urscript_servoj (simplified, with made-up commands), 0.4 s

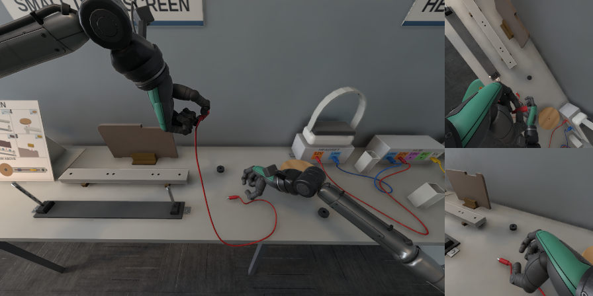R joints 22 45 -35 115 49 -50 44, 465 -74 46, -9 55 -83, 99 16 -1, 11, tips 17 28 106, 18 66 107, 6 43 74, -10 41 66, -21 39 60. L joints 105 49 -77 116 96 -81 160, 464 38 324, 21 -83 -52, -18 -55 81, 0, tips 17 -35 106, 18 -57 109, 7 -44 68, -10 -42 61, -21 -40 55. Torso joints 261. Base. Head 0 35. Camera 135 0 522, 75 0 -66, 0 -100 0
right: servoj([0.3876, 0.7781, -0.6155, 2.0048, 0.8500, -0.8733, 0.7722])
right: rq_move(225)
right: set_thumb([0.017, 0.028, 0.106])
right: set_index([0.018, 0.066, 0.107])
right: set_middle([0.006, 0.043, 0.074])
right: set_ring([-0.010, 0.041, 0.066])
right: set_little([-0.021, 0.039, 0.060])
left: servoj([1.8263, 0.8603, -1.3499, 2.0208, 1.6726, -1.4076, 2.7959])
left: rq_move(254)
left: set_thumb([0.017, -0.035, 0.106])
left: set_index([0.018, -0.057, 0.109])
left: set_middle([0.007, -0.044, 0.068])
left: set_ring([-0.010, -0.042, 0.061])
left: set_little([-0.021, -0.040, 0.055])
set_torso([0.261])
set_base([0.000, 0.000, 0.0000])
set_head([0.0009, 0.6124])

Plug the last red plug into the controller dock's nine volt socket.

right: servoj([0.3757, 0.7721, -0.6253, 1.9826, 0.8479, -0.8472, 0.7518])
right: set_index([0.017, 0.066, 0.107])
right: set_middle([0.006, 0.044, 0.074])
left: set_thumb([0.018, -0.037, 0.105])
left: set_index([0.018, -0.054, 0.107])
left: set_middle([0.007, -0.044, 0.069])
left: set_ring([-0.010, -0.041, 0.062])
